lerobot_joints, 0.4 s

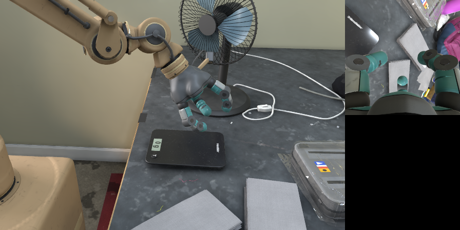R joints 70 9 129 -23 58 98, 149 -526 196, -12 -62 -78, -92 -22 32, 59, tips 0 -40 119, 35 20 120, -35 20 120. Torso joints 22. Camera -526 -478 583, 86 5 -51, 6 -100 1
{"j1.pos": 69.7, "j2.pos": 9.0, "j3.pos": 129.1, "j4.pos": -22.9, "j5.pos": 57.5, "j6.pos": 98.0, "grip.pos": 45, "thumb_x.pos": 0.0, "thumb_y.pos": -39.8, "thumb_z.pos": 119.4, "index_x.pos": 34.7, "index_y.pos": 20.0, "index_z.pos": 119.6, "middle_x.pos": -34.7, "middle_y.pos": 20.0, "middle_z.pos": 119.6, "t1.pos": 22.0}

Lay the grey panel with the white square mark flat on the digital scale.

{"j1.pos": 81.1, "j2.pos": 18.2, "j3.pos": 132.8, "j4.pos": -13.8, "j5.pos": 54.1, "j6.pos": 82.7, "grip.pos": 45, "thumb_x.pos": 0.0, "thumb_y.pos": -40.3, "thumb_z.pos": 119.2, "index_x.pos": 34.9, "index_y.pos": 19.8, "index_z.pos": 119.1, "middle_x.pos": -34.9, "middle_y.pos": 19.8, "middle_z.pos": 119.1, "t1.pos": 22.0}
